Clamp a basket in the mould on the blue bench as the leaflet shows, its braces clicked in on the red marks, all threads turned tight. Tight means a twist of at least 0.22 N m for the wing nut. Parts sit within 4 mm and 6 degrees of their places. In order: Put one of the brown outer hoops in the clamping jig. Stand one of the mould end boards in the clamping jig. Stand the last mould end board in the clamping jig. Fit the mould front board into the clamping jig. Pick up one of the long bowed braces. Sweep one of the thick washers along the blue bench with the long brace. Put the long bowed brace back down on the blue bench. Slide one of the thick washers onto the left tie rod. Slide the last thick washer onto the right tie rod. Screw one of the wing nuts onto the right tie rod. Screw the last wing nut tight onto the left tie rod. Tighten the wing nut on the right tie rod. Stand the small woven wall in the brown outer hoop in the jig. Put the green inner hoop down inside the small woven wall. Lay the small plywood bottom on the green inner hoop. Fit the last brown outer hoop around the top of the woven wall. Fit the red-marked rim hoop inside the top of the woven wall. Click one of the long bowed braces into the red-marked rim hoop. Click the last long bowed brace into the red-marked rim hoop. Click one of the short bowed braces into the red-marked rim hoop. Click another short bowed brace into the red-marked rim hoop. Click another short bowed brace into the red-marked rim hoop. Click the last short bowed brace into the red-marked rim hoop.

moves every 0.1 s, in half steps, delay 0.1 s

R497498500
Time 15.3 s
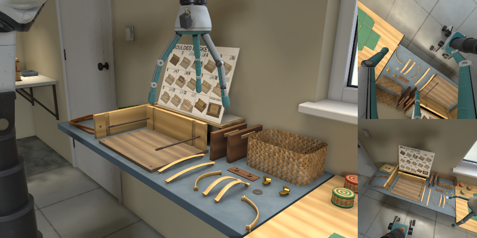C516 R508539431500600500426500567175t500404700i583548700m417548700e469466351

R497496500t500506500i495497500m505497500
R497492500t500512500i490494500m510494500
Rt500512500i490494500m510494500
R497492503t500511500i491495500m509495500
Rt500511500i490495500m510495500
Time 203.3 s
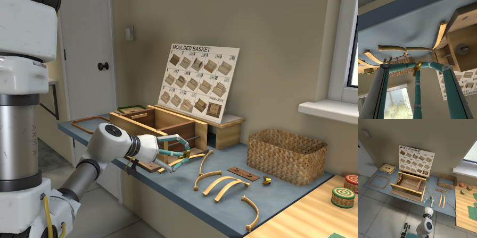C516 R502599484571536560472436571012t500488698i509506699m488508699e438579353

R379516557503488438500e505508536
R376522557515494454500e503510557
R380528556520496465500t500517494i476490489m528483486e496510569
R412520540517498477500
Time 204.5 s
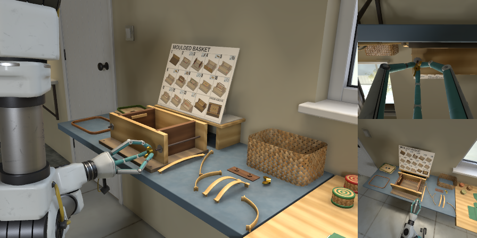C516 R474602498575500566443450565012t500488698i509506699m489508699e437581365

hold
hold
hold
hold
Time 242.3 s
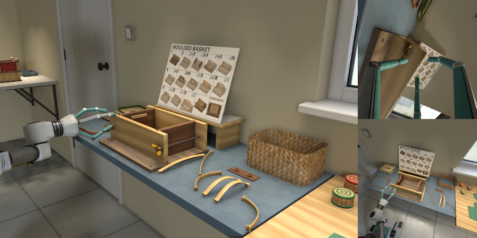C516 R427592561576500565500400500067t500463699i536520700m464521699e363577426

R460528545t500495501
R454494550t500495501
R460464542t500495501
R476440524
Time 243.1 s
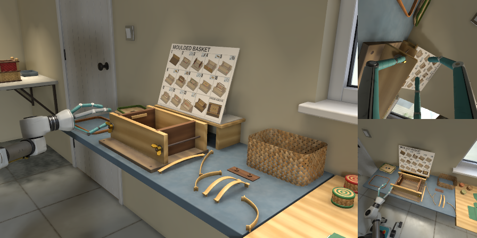C516 R422587567575501566501400501073t500454700i536520700m464521699e358579432

R534530458
R521556475t500502500
R500564500t500499500
R476554527
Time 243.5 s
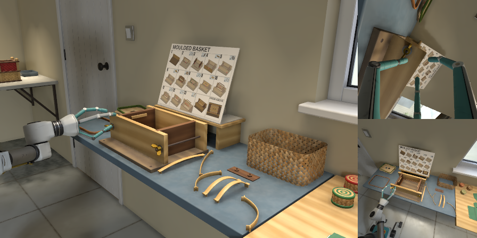C516 R427592561576500566500400500067t500463699i536520700m464521699e363577426

R463530542t500496501
R458494543t500495501
R467472535
R478470523t500497500
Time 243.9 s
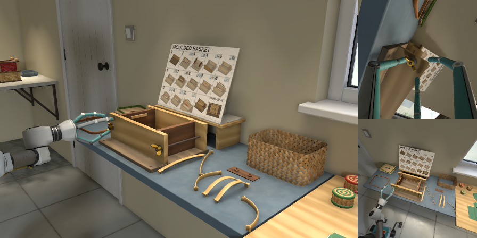C516 R422596567576500565500400500070t500458700i536520700m464521699e362579432

hold
Rt500502500
Rt500504500
Rt500505500
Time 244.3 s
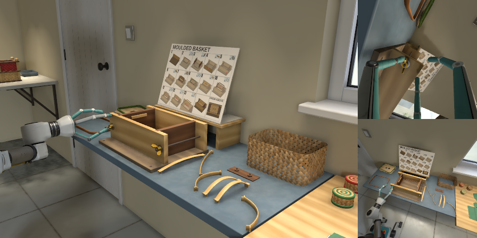C516 R421594569576500565500400501073t500454700i536520700m464521699e359579434

Rt500506499
Rt500506499
Rt500506499
Rt500506499
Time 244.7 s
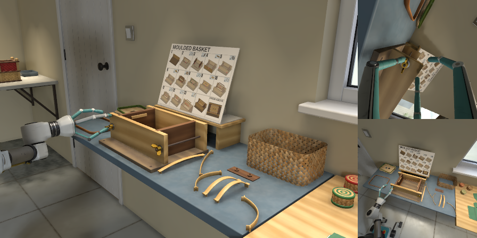C516 R421594569576500565500400501071t500456700i536520700m464521699e359579434

R497494500
R496488501t500506500
R496482501t500506500
R496480501
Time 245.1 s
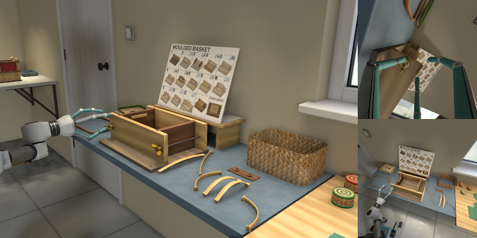C516 R421593569576500565500400501071t500457699i536520700m464521699e359579434

R499478499t500507499
R500478497t500508499e493498493
R502478496t500509499e493498493
R502484496t500511499e496498493
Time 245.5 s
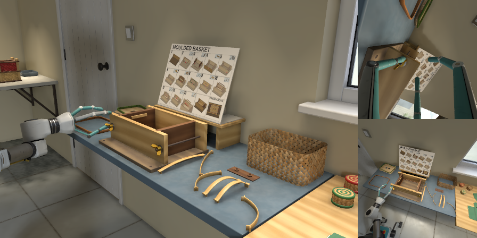C516 R421590569575501566500400501072t500455700i536520700m464521699e358579433

Rt500512499e500500494
R500492497t500513499
Rt500514499
Rt500515498
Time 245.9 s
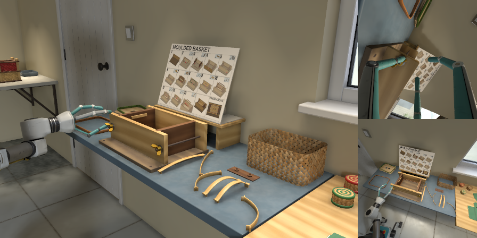C516 R421590569575501566501400500073t500454700i536520700m464521699e357579433

Rt500516498
Rt500517498
R500488497t500517498
R502484496t500517498
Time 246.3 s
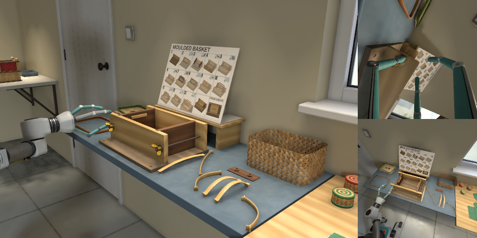C516 R421590569575501566501400500072t500455700i536520700m464521699e357579433

R503480494t500517498
R505480493t500518497
R503482494t500519497
Rt500520497
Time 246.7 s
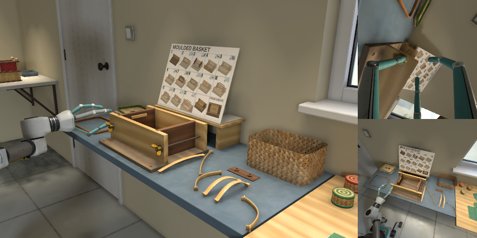C516 R421589568575501566501400500072t500455700i536520700m464521699e357579432

Rt500521497
Rt500521497
Rt500522497
Rt500522496
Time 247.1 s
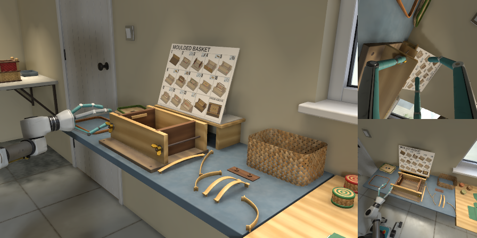C516 R421588569575501566501400500072t500455700i536520700m464521699e357579432

R502494496t500522496
R497504500
R488508492t500520497
R470508479
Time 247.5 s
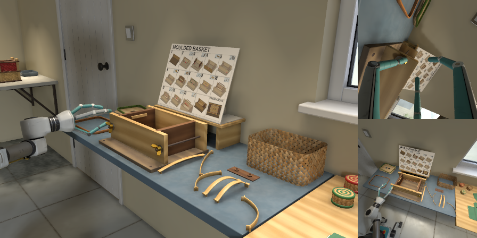C516 R421589569575501566501400500067t500463699i536520700m464521699e357579432

R464504452493500493500t500513498
R471500418484500485500t500506499
R489502393473500476500t500487502
R511500382465500470500t500483503
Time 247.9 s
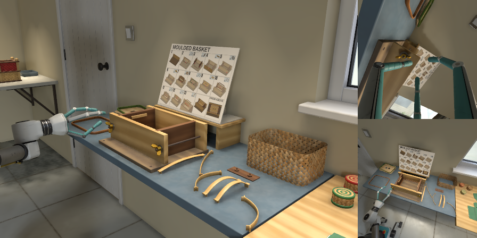C516 R416590560575500566496400505058t500477697i536520700m464521699e356577426

R532502378460500466500t500485502
R549504382459500464500
R566506391461500463500
R578506399462500464500e554442420
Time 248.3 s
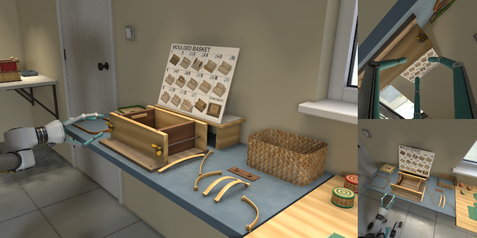C516 R421590541575501566479405525069t500459699i536520700m464521699e361569407

R589508408463500466500
R594506414463502469500
R601506418465502470500
R604504424467502470500
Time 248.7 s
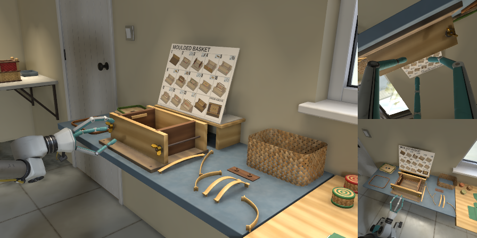C516 R437592523575500566459421547070t500459699i536520700m464521699e371559394

R609504427469500472500
R611504431469500472500
R612504433471500475500
R612506436475502479500
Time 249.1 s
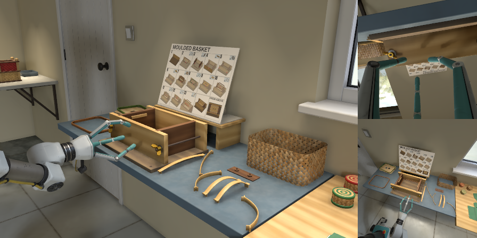C516 R456593510575500566447440560070t500459699i536520700m464521699e383549388

R593506447482502486500
R558502469490502492500
hold
hold
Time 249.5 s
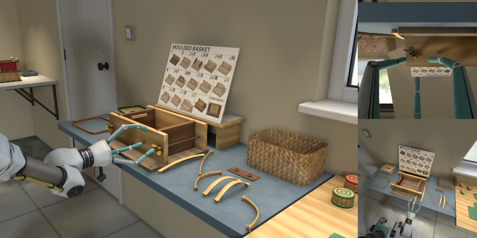C516 R471594502575500566443450565070t500459699i536520700m464521699e392542386

hold
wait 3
R496498501
hold
R497498503
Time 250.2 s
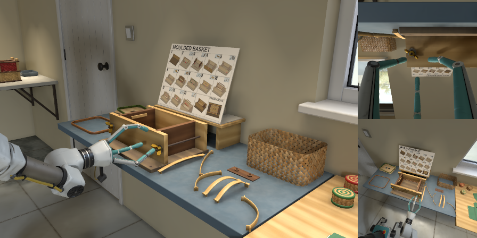C516 R471594502575500566443450565070t500459699i536520700m464521699e392542386

hold
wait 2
R507496510
R518494519501498499500
R523492525
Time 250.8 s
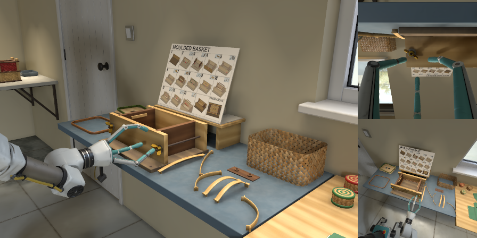C516 R471594502575500566443450565070t500459699i536520700m464521699e392542386

R524494524
R519502512
R513512502
R504522496
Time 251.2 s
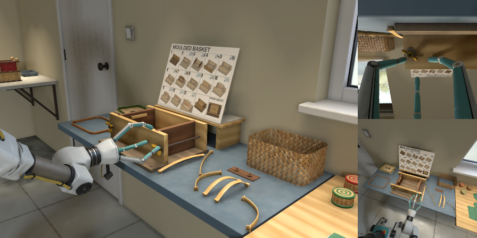C516 R475594506575499566442450565070t500459699i536520700m464521699e394544389

R499526499
R496528504
R490526509
R485524516
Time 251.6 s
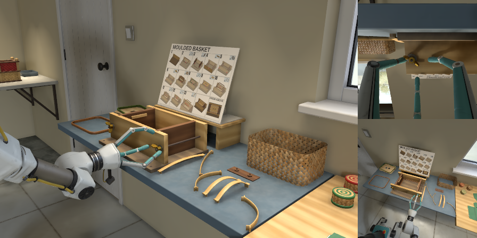C516 R476598506575499566442450565070t500459699i536520700m464521699e395546391

R479522522
R481514518
R487508512t500501500
Rt500503500
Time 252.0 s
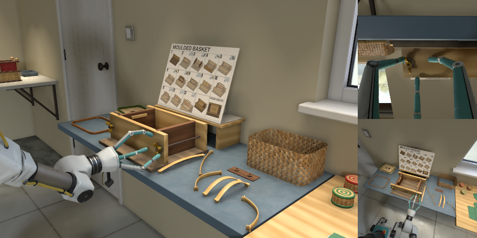C516 R474602508575499566442450565072t500456700i536520700m464521699e393549393

Rt500504500
Rt500505500
hold
R491498505t500506500
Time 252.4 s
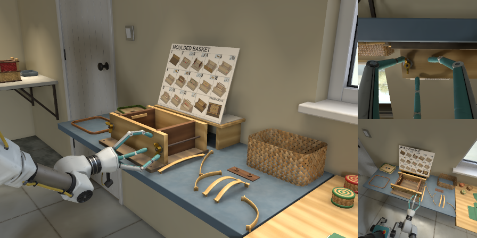C516 R474602508575499566442451565072t500455700i536520700m464521699e393550394

R490498509t500506499
R487496512t500507499
R485494514
R484492515t500508499
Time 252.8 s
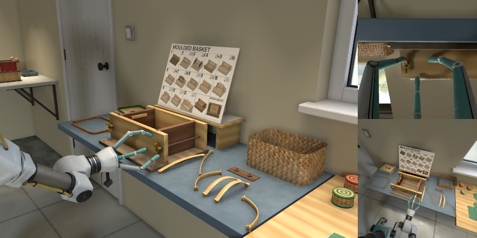C516 R474602509575499566442450565072t500456700i536520700m464521699e393550394

R484490515t500509499
R485490514
Rt500510499
Rt500511499
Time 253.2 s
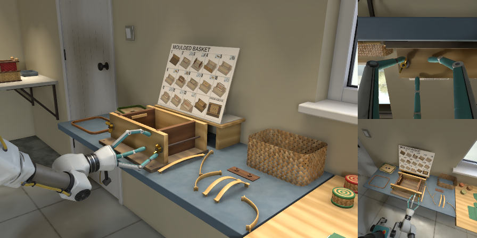C516 R472602510575500566443450565072t500455700i536520700m464521699e392551394

hold
Rt500512498
Rt500512498
Rt500513498
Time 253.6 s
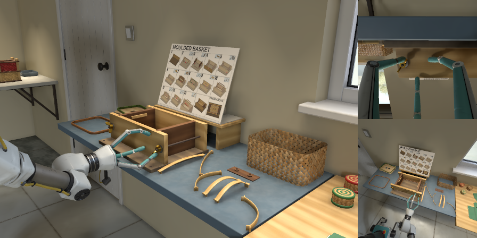C516 R472602511575500566443450565072t500456700i536520700m464521699e391551394

hold
R493492504
hold
Rt500512499
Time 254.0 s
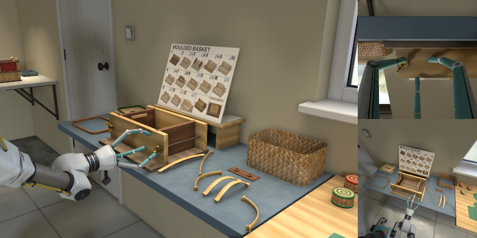C516 R472602511575500566443450565070t500458699i536520700m464521699e392551394

R491490505
R490488509
R487484512
R485482514
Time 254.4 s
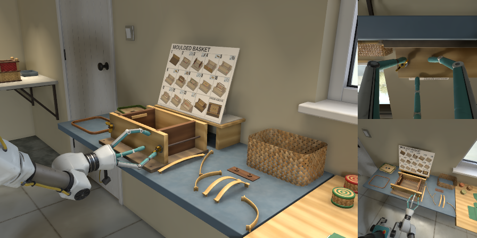C516 R472601511575500566443450565070t500458700i536520700m464521699e391551394

R487482512
hold
hold
Rt500514498
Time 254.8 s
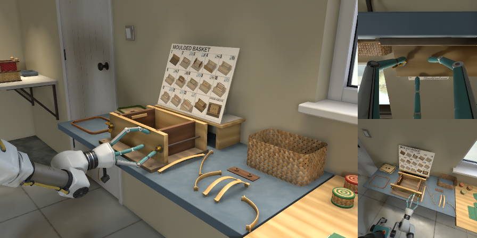C516 R471600512575500566443450565071t500457700i536520700m464521699e391551394

Rt500515498
hold
R491488505
R490482509t500516497
R488480511
R488480511t500517497
